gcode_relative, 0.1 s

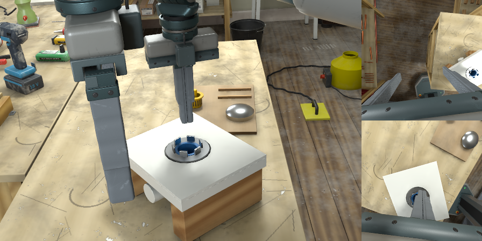R 574 -295 168, 1 0 -100, -100 -3 -1, 0. L 709 53 331, 0 0 -100, 0 -100 0, 128. Base. Camera 695 496 613, -12 -86 -50, -98 18 -8

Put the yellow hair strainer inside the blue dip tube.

T1 G91 G1 X-5.1 Y-22.1 Z-4.8 A0.0 B0.0 C0.0 S4.8
T2 G91 G1 X0.1 Y-0.6 Z-0.1
